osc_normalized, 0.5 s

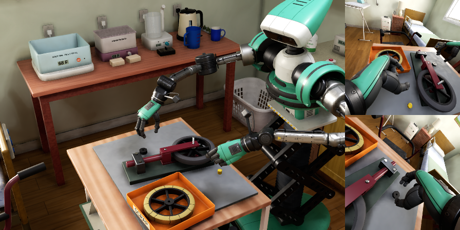R 689 -53 132, 0 2 -100, 97 25 0, 47, tips 15 16 125, 24 78 125, 7 78 125, -10 40 66, -21 39 60. L 512 222 164, 20 -71 -67, -96 -28 0, 24, tips 15 -20 124, 16 -74 125, 7 -44 74, -10 -40 66, -22 -39 60. Base. Camera 1032 1345 1053, -26 -82 -50, -95 32 -2

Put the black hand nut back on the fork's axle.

[0.117, -0.111, -0.142, 0.000, 0.005, -0.454, 0.03, 0.000, 0.000, 0.000, 0.000, 0.000, 0.000, 0.000, 0.000, 0.000, 0.000, 0.000, 0.000, 0.000, 0.000, 0.000, 0.000, 0.000, 0.000, 0.000, 0.000, 0.000, 0.51, 0.000, 0.000, 0.000, 0.000, 0.000, 0.000, 0.000, 0.000, 0.000, 0.000, 0.000, 0.000, 0.000, 0.000, 0.000, 0.000, 0.000, 0.000]
